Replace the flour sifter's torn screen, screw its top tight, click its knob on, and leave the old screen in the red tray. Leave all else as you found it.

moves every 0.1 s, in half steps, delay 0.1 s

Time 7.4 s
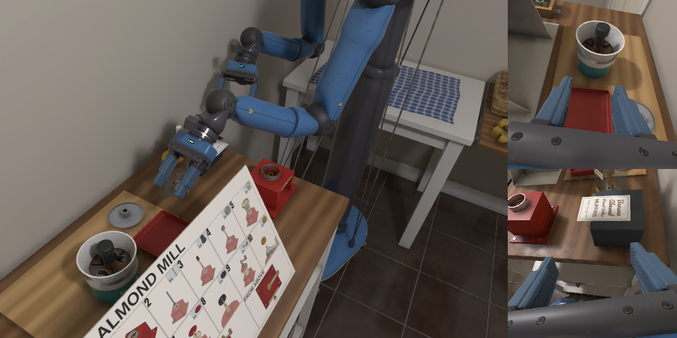C541 R489659511478557421404500526094e561648607 L454651398455555430416500554052e545644473

L430502418500498500500
L430502418500496500500
L434500423
L450500442499498502500
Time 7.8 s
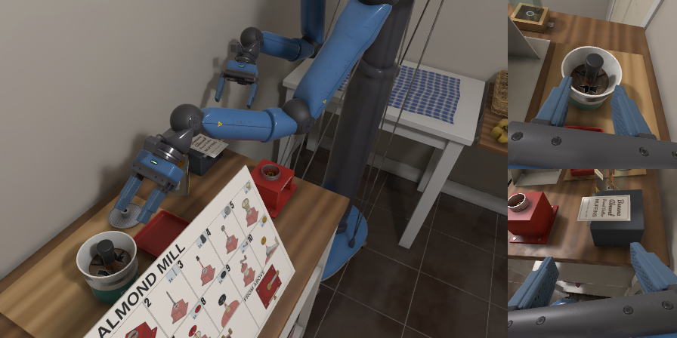C541 R489659511478557421404500526094e561648607 L438651379457555429415500552052e528633461

L467500462
L484498483
L495498496
hold
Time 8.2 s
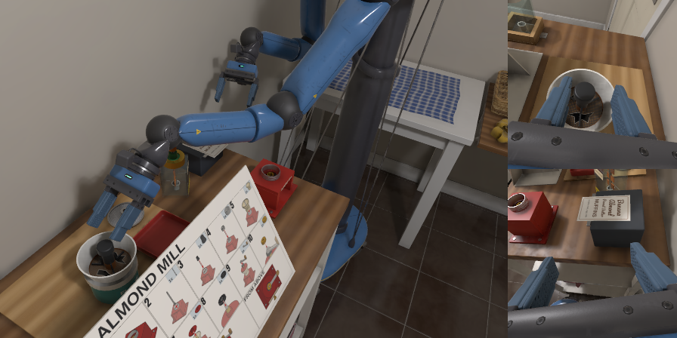C541 R489659511478557421404500526094e561648607 L432651372457555428414500551052e524629457

hold
L503514488
L504528478
L499532475
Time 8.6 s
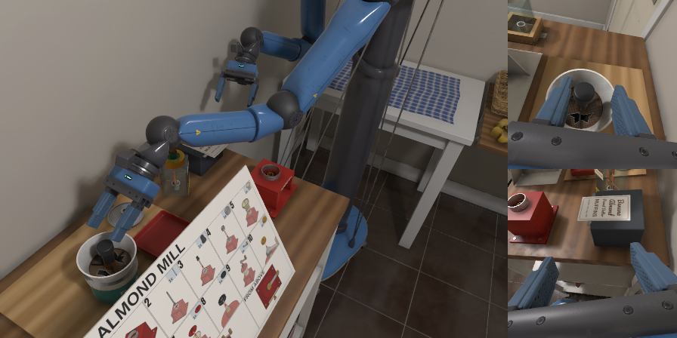C541 R489659511478557421404500526094e561648607 L432654370457555428414500551052e524628456

L492530477
L490528483
L491524487
L496512493
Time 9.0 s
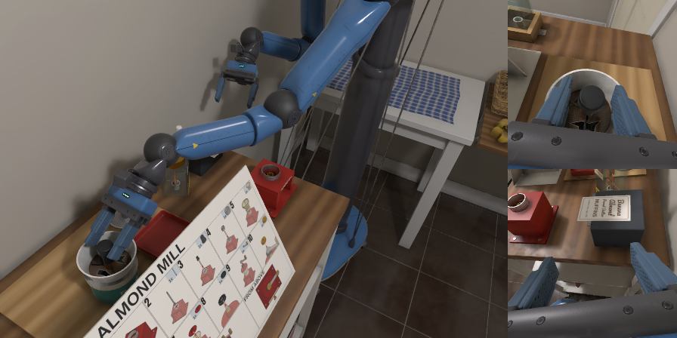C541 R489659511478557421404500526094e561648607 L430660366457554428414500551052e521624453

L499502498
hold
L502500501500500500460
L502500501500500500460
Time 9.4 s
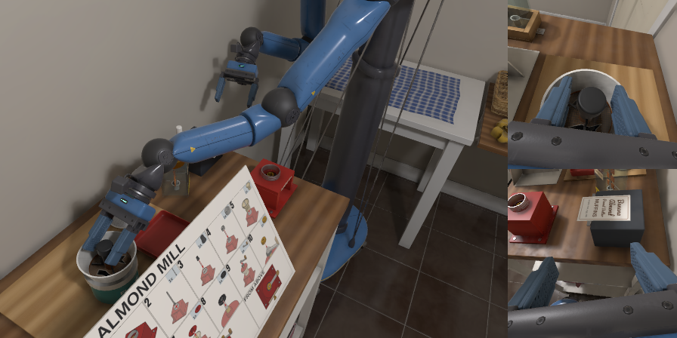C541 R489659511478557421404500526094e561648607 L430661365457554428414500552052e521624453

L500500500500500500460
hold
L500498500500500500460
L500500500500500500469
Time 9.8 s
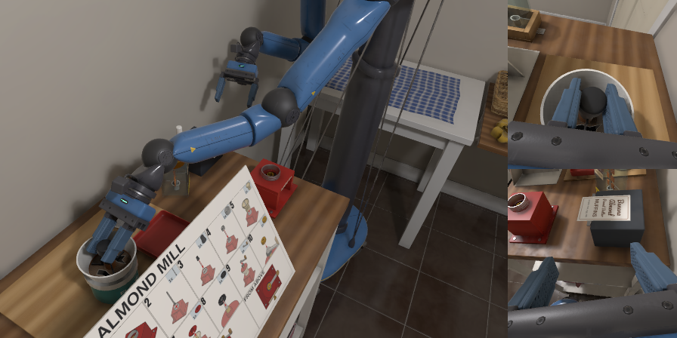C541 R489659511478557421404500526094e561648607 L430662365457554428414500552030e521624453

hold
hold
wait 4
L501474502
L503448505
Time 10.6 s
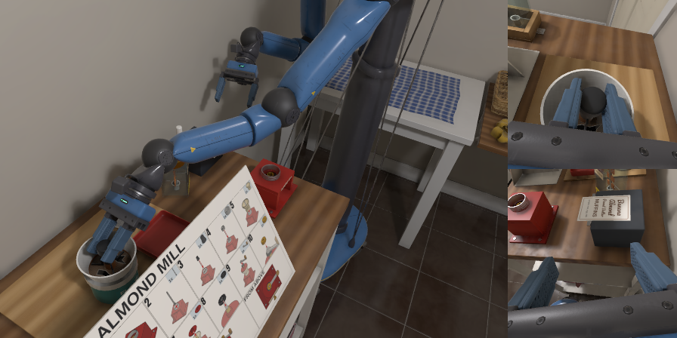C541 R489659511478558421404500526094e561648607 L430660365457555428414500551030e521624453

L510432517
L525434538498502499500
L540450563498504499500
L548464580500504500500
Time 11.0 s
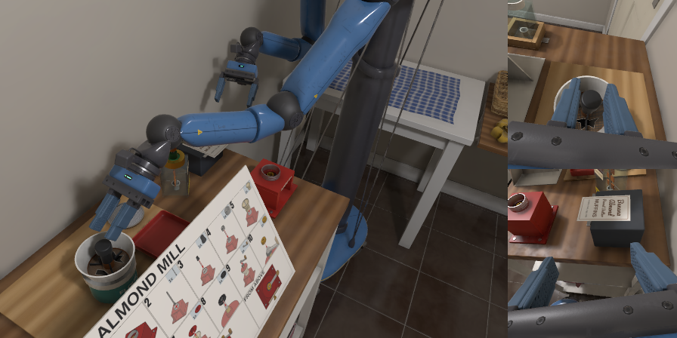C541 R489659511478557421404500526094e561648607 L435646373456554429415500553021e527631458

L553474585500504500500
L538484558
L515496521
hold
